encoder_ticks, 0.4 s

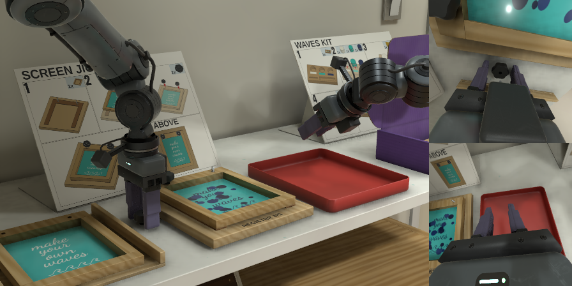R joints 41 46 -102 113 37 -56 -122, 459 -133 124, 78 13 -62, 17 -99 0, 34. L joints 57 42 -94 83 -60 -21 46, 434 264 14, 0 0 -100, -99 -15 0, 50. Torso joints 687. Base. Camera -548 622 450, 85 -44 -27, -46 -89 -1
2517,2569,887,3333,2471,1413,662,34,2697,2525,978,2996,1361,1814,2568,50,687,0,0,2048

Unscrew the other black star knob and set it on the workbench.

2517,2570,887,3333,2470,1413,662,34,2745,2558,996,3080,1288,1819,2560,50,687,0,0,2048
